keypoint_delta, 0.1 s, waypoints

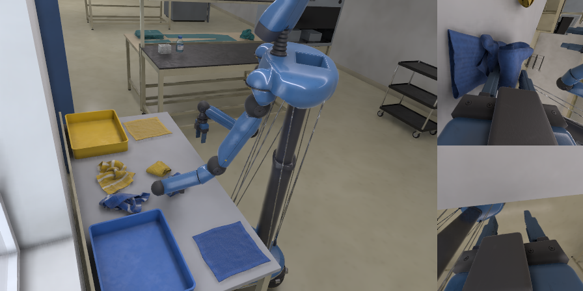R 1 1072 1743, 0 100 0, -51 0 86, 59. L -96 1182 1415, 41 46 79, 29 -88 37, 43. Base. Camera 2045, 6 54 84, 99 -11 0

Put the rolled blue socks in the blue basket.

R501500499498500502497499501 L498492495497514498493510493 B500500500
